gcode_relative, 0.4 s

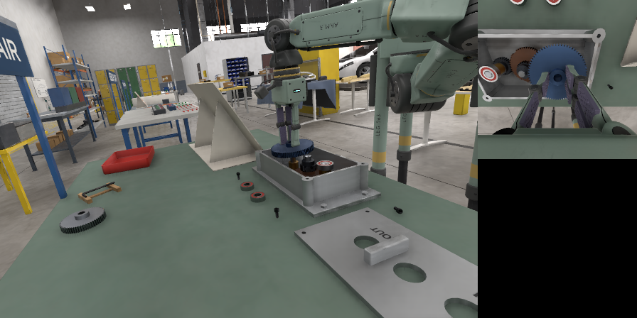R 540 -183 965, -1 0 -100, -38 -93 0, 28. Base. Camera 1068 248 1139, -60 -74 -30, -75 65 -12

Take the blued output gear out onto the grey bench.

G91 G1 X68.3 Y-35.3 Z18.3 A0.0 B0.0 C0.0 S0.0
